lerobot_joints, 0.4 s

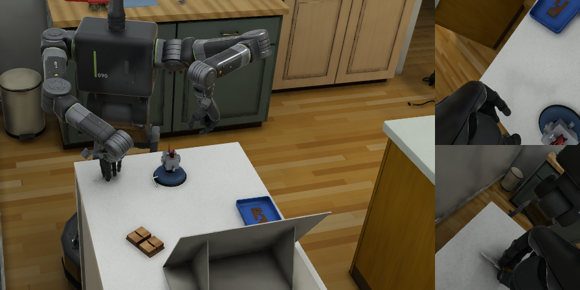R joints 87 -10 -98 45 -69 112 33, 437 38 15, 2 1 -100, -91 -42 -2, 6, tips 15 37 124, 21 57 126, 3 59 126, -13 51 122, -28 53 109. L joints 144 62 -132 110 113 -101 138, 357 329 185, -6 -49 -87, 21 -86 47, 18, tips 15 -24 124, 15 -70 126, 7 -44 74, -10 -40 66, -21 -39 59. Torso joints 312. Base. Camera 2086 355 1339, -82 2 -57, -3 100 8
{"right_j1.pos": 87.1, "right_j2.pos": -10.2, "right_j3.pos": -97.7, "right_j4.pos": 45.5, "right_j5.pos": -69.2, "right_j6.pos": 112.4, "right_j7.pos": 33.4, "right_grip.pos": 6, "right_thumb_x.pos": 15.4, "right_thumb_y.pos": 37.3, "right_thumb_z.pos": 124.4, "right_index_x.pos": 20.7, "right_index_y.pos": 57.4, "right_index_z.pos": 126.0, "right_middle_x.pos": 3.5, "right_middle_y.pos": 59.1, "right_middle_z.pos": 125.6, "right_ring_x.pos": -12.5, "right_ring_y.pos": 51.1, "right_ring_z.pos": 122.0, "right_little_x.pos": -27.6, "right_little_y.pos": 53.1, "right_little_z.pos": 109.0, "left_j1.pos": 144.2, "left_j2.pos": 62.3, "left_j3.pos": -132.1, "left_j4.pos": 110.2, "left_j5.pos": 113.5, "left_j6.pos": -101.2, "left_j7.pos": 137.5, "left_grip.pos": 19, "left_thumb_x.pos": 14.7, "left_thumb_y.pos": -23.5, "left_thumb_z.pos": 124.3, "left_index_x.pos": 15.1, "left_index_y.pos": -69.8, "left_index_z.pos": 125.6, "left_middle_x.pos": 6.5, "left_middle_y.pos": -44.1, "left_middle_z.pos": 74.5, "left_ring_x.pos": -9.8, "left_ring_y.pos": -39.8, "left_ring_z.pos": 65.7, "left_little_x.pos": -21.5, "left_little_y.pos": -39.3, "left_little_z.pos": 59.4, "t1.pos": 312.4, "forward.pos": 0.0, "left.pos": 0.0, "turn_left.pos": 0.0}

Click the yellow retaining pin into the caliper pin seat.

{"right_j1.pos": 89.0, "right_j2.pos": -10.9, "right_j3.pos": -98.3, "right_j4.pos": 47.4, "right_j5.pos": -70.8, "right_j6.pos": 114.2, "right_j7.pos": 28.5, "right_grip.pos": 0, "right_thumb_x.pos": 16.4, "right_thumb_y.pos": 47.8, "right_thumb_z.pos": 121.4, "right_index_x.pos": 20.4, "right_index_y.pos": 50.8, "right_index_z.pos": 123.9, "right_middle_x.pos": 3.9, "right_middle_y.pos": 53.6, "right_middle_z.pos": 123.6, "right_ring_x.pos": -12.5, "right_ring_y.pos": 51.5, "right_ring_z.pos": 122.0, "right_little_x.pos": -27.4, "right_little_y.pos": 53.2, "right_little_z.pos": 109.3, "left_j1.pos": 144.2, "left_j2.pos": 62.4, "left_j3.pos": -132.1, "left_j4.pos": 110.3, "left_j5.pos": 113.5, "left_j6.pos": -101.3, "left_j7.pos": 137.5, "left_grip.pos": 19, "left_thumb_x.pos": 14.9, "left_thumb_y.pos": -23.4, "left_thumb_z.pos": 124.3, "left_index_x.pos": 14.5, "left_index_y.pos": -69.8, "left_index_z.pos": 125.6, "left_middle_x.pos": 6.5, "left_middle_y.pos": -44.1, "left_middle_z.pos": 74.0, "left_ring_x.pos": -10.0, "left_ring_y.pos": -39.7, "left_ring_z.pos": 65.6, "left_little_x.pos": -21.3, "left_little_y.pos": -39.5, "left_little_z.pos": 59.4, "t1.pos": 312.3, "forward.pos": 0.0, "left.pos": 0.0, "turn_left.pos": 0.0}
